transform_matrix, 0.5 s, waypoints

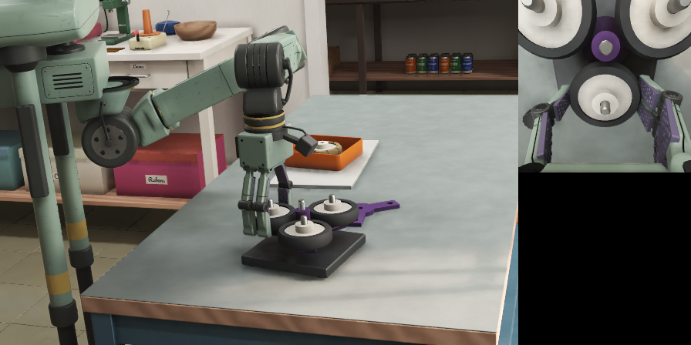R 506 -398 56, 0 0 -100, -56 -83 0, 80. Base. Camera 426 -1685 543, 5 95 -30, 99 -7 -7
matrix: 0.828 -0.561 0.000 0.506 -0.561 -0.828 -0.002 -0.398 0.001 0.002 -1.000 0.056; gripper: 0.080
base: 0.000 0.000 0.000

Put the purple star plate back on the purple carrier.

matrix: 0.828 -0.561 -0.001 0.506 -0.561 -0.828 -0.001 -0.398 0.000 0.002 -1.000 0.056; gripper: 0.120
